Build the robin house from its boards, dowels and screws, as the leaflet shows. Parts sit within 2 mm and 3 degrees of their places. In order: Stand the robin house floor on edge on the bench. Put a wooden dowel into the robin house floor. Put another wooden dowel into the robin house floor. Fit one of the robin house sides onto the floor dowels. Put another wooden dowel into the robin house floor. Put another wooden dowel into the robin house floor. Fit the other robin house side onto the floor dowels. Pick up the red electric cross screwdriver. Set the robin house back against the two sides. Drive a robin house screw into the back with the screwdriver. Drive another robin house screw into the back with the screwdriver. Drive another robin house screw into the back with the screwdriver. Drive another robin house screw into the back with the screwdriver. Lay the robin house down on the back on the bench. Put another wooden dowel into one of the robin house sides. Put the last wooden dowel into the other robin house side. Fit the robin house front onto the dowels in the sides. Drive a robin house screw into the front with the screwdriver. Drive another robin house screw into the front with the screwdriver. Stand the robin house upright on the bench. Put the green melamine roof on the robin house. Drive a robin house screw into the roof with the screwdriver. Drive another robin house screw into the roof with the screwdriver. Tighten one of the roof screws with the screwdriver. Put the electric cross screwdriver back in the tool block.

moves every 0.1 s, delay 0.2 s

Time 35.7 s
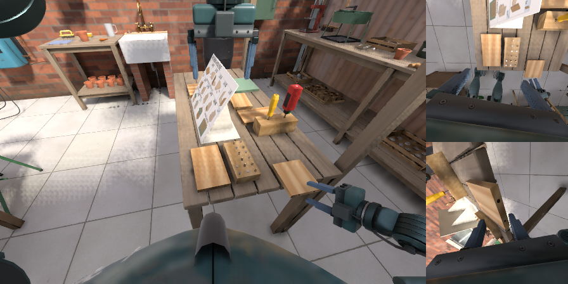C544 R574617313450551570505582444050e631543222 L502535343500600501600500500110e443495299 E500544

R502504499506502500500e502495510
R503504500506502499500e502497508
R502503500507501499500e501499509
R501502499507501499500
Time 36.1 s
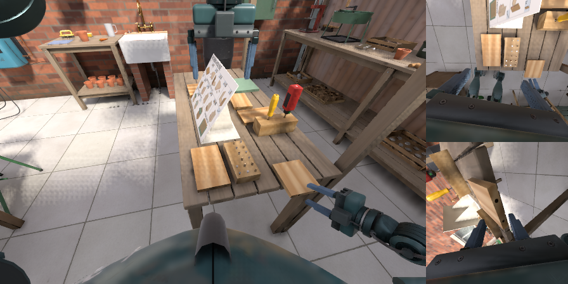C544 R574618312450544575503587451050e631544224 L503535343500600501600500500110e443495299 E500544

R501502499507502500500
R500503499506501500500
R500503499507502500500
R501504498513506500500
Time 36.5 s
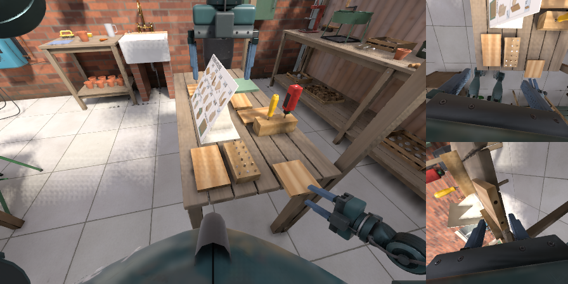C544 R574620312452537580503591459050e632543228 L503535343500600501600500500110e443495299 E500544

R503507497520510499500
R505508497522513498500e492527552
R505507497521515498500e489536539
R504504497515513499500e489533523
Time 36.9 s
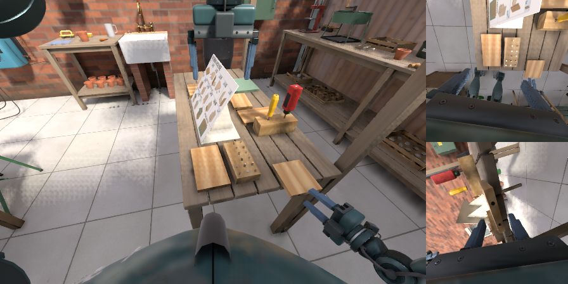C544 R575622311461519590501598479050e632545243 L502535343500600501600500500110e443495299 E500544

R503502497510510499500e492522514
R502501499506505500500
R500500499502502500500
R500500500
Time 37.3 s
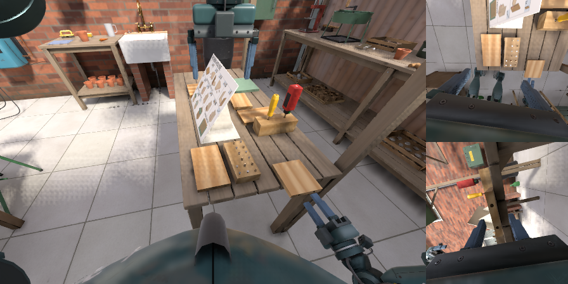C544 R577624310477501597501600499050e627557254 L502535343500600501600500500110e443495299 E500544

R500500500500500500500
hold
hold
R499499503500500500490
